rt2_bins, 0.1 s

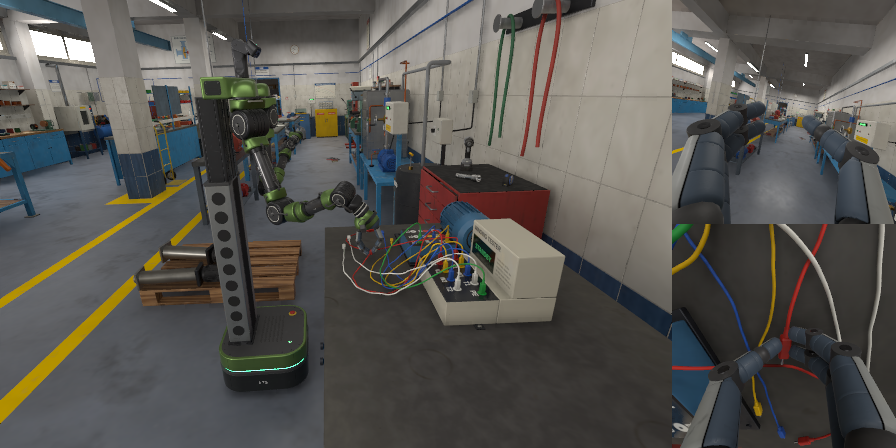R 528 -550 982, 13 -4 -99, -97 22 -13, 6, tips 0 -10 145, 12 13 147, -12 12 147. L 206 690 1329, -18 89 42, 98 15 11, 40, tips 0 29 146, 12 -28 147, -12 -28 146. Base. Camera 336 -1722 1531, 5 94 -35, 100 -7 -3

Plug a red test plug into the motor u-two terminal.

0 130 125 142 107 121 142 255 128 128 128 128 128 128 128 128 128 128 128 128 128 128 128 174 128 128 128 128 128 128 128 128 128 128 128 128
